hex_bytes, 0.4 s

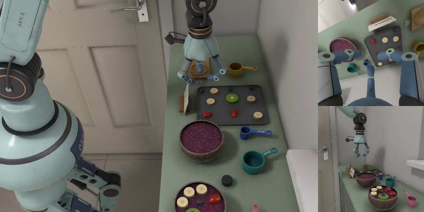R 55 613 714, 0 100 -1, 82 0 57, 39, tips 0 -33 136, 21 12 133, -21 12 133. Camera 1641, -8 70 71, 99 11 0

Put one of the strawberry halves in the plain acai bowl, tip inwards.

831892C0E802817B81C7380081C812800800800800800800
